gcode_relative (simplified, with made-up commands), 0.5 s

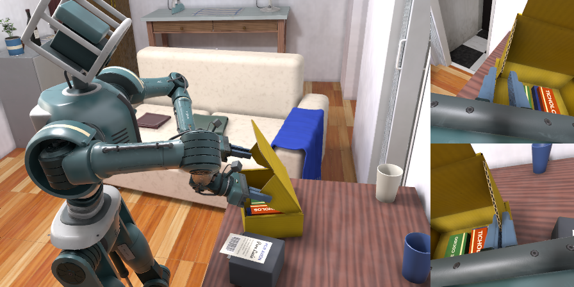R 520 -9 149, 91 7 -40, 8 -100 0, 2. L 469 241 160, 95 8 -31, 8 -100 0, 20. Base. Camera 445 -971 841, -6 88 -46, 100 4 -5

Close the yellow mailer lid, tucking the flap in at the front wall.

T1 G91 G1 X0.0 Y0.0 Z0.0 A0.0 B0.0 C0.0 S0.5
T2 G91 G1 X-16.3 Y-2.8 Z39.7 A4.0 B9.7 C-7.8 S80.0
